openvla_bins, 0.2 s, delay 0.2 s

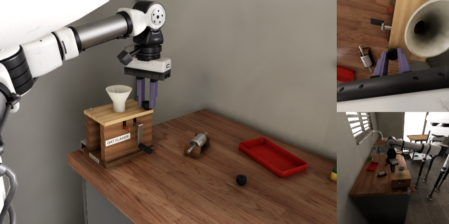R -57 -26 859, -4 93 38, -91 -19 36, 22. Base. Camera 1261, 5 -92 -38

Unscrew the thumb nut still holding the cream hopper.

128 128 128 132 45 95 0 128 128 128
